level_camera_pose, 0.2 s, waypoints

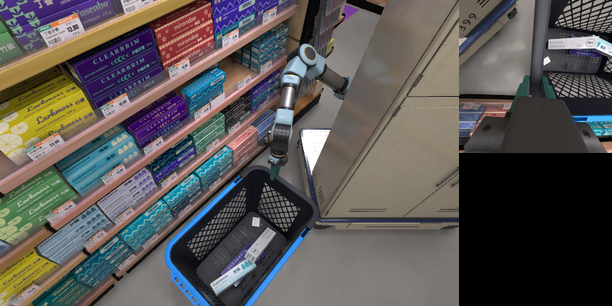R 188 1023 626, 0 99 -14, -68 -10 -73, 25. Camera 1402, -1 81 59, 100 1 0
R547756407500599486432490427025

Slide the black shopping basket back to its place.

R546756406500599486432490427021
